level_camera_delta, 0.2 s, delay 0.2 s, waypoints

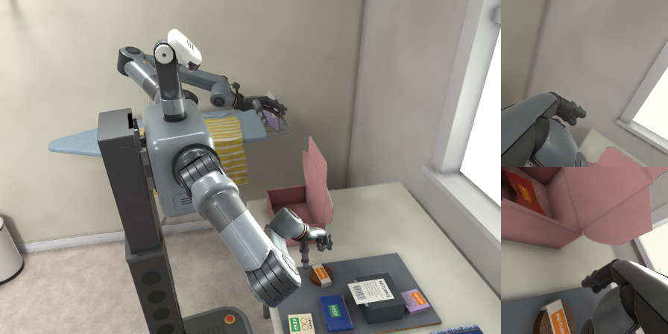R 169 930 914, 22 95 -20, 68 -1 73, 96, tips 17 -12 122, 29 101 125, 6 106 124, -13 40 67. L 59 621 1348, 68 52 -51, -61 2 -79, 96, tips 17 13 122, 29 -106 123, 6 -107 125, -18 -107 121. Base. Camera 1034, -3 53 85, 100 5 0

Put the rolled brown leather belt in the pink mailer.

R512527489498497499500t500500500i500504498m500500500r500500501 L500500500 B500500500
